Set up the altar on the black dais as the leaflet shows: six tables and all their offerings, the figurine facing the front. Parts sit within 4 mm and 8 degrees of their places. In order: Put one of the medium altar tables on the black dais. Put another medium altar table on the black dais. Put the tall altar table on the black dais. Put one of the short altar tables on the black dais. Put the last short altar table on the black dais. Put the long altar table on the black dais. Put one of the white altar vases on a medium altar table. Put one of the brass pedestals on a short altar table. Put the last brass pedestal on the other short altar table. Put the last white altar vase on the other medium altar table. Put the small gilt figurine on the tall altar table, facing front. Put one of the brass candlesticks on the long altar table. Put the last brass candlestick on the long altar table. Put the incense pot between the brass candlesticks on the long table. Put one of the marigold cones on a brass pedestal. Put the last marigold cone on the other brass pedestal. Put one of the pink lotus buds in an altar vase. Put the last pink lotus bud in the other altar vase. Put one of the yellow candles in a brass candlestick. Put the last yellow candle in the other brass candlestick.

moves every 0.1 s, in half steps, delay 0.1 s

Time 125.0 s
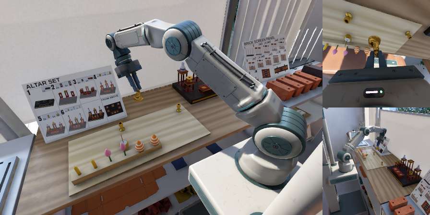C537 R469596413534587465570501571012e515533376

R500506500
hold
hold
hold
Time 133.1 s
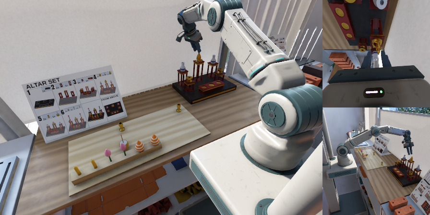C537 R554585506540589523448501585030e554522409

R455544400492536517500
R454552399492538517503
R454554399495538517500
R454554399495538517503e485460466
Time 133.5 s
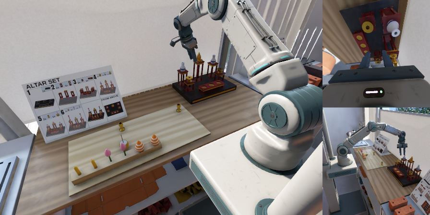C537 R545594486534594509470501596036e552512402

R455554400496538518500e487462468
R454556402496538518500
R454556402499536518500
R454554402499536518505
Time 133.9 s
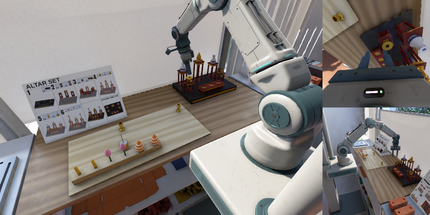C537 R536605466523597500497501600039e549504395

R454554402502536518500
R454554404502538518503
R452556406502536518500
R455556409503536517500
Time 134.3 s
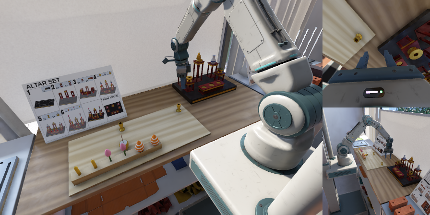C537 R526616446511599497523500597047e547498389

R462554421503530514500
R470548440503524511500
R483540466501514507500
R494530486
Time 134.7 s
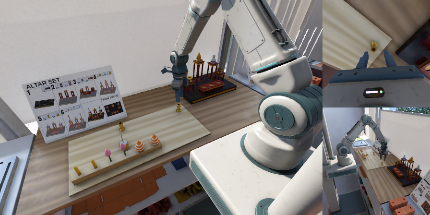C537 R519627432501600499541501591047e544497386

R500516497
hold
R500500500
hold
hold
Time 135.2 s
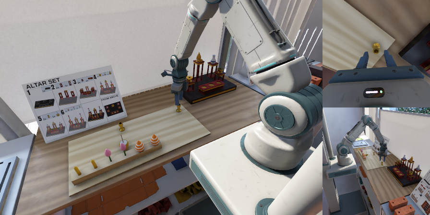C537 R519630431501600499542501591047e543498387

R500510500501500501496
R499522499
R499534499501500499496
R499534501
R499528501500500500496
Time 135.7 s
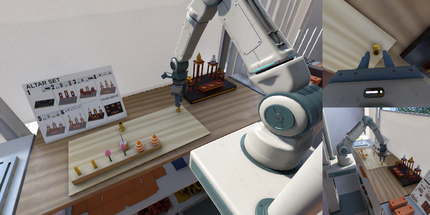C537 R519633430500600499542500591039e542501388

R500518500
R500510500500500500496
hold
hold
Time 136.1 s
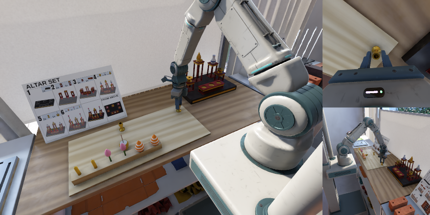C537 R519638431501600499542500591031e540504391

R500498500501500501496
hold
R500498500500500500496
R501500499
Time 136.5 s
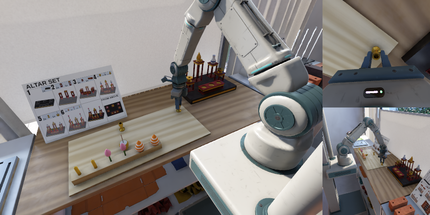C537 R518638431500600500542500591027e540503390

R500500500500500500496
hold
R500500500500500500496
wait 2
R500484500
R504464501
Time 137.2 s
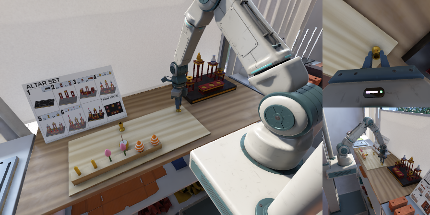C537 R518638431501600500542500591022e540503390

R516444510
R531436522
R556442543
R579456560
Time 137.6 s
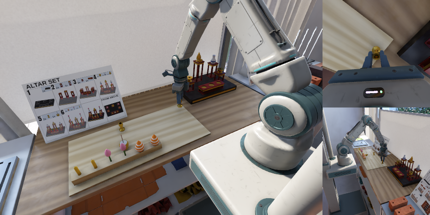C537 R521628433500600500542500591022e545498387

R593470568
R594476570
R593478568
R593480568
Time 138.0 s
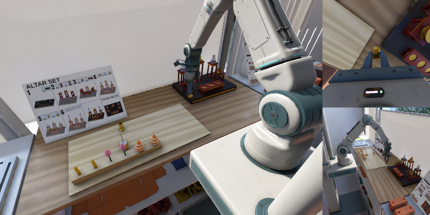C537 R538621445500600499542500591022e557496390

R593480568e544512524
R593480568
R593480568
R596482568
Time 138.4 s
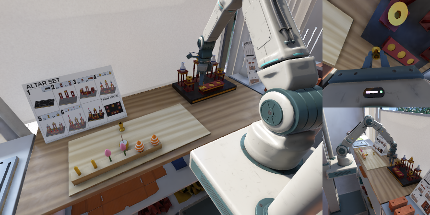C537 R557617459500600499542501591022e566498395

R596484568
R593486568
R588494564
R580502558500500500500
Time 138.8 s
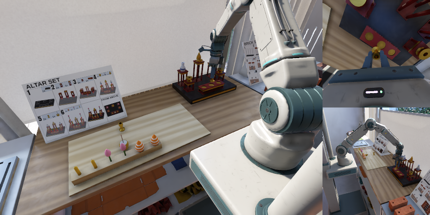C537 R576614473500600499542501591022e576504401

R556518540
R531530525
R511534508
R503526503
